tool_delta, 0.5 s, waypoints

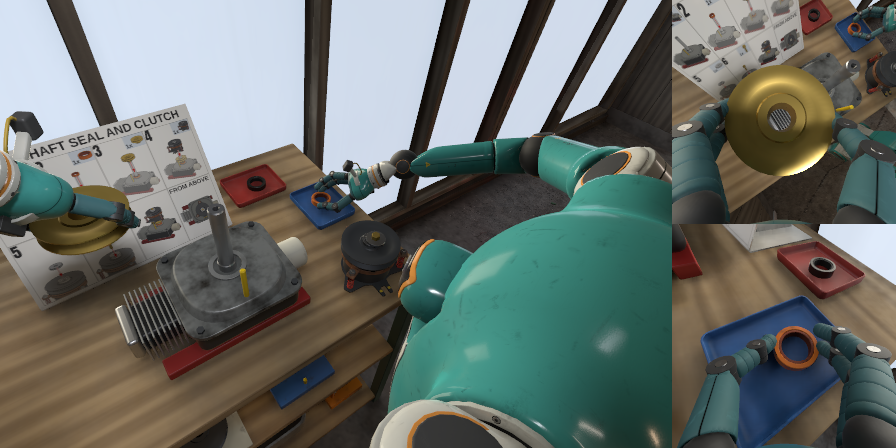R 12 683 756, -83 56 1, -8 -14 99, 42, tips 0 -17 147, 12 40 146, -12 44 149. L -296 366 345, 1 85 53, 100 -1 0, 99, tips 0 56 146, 12 -59 147, -12 -61 147. Base. Camera 708, 5 71 70, 100 -7 0

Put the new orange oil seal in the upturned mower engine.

R553488481504501497485t500525488i500501500m500456489 L501500498500500500485t500451491i500545497m500536499
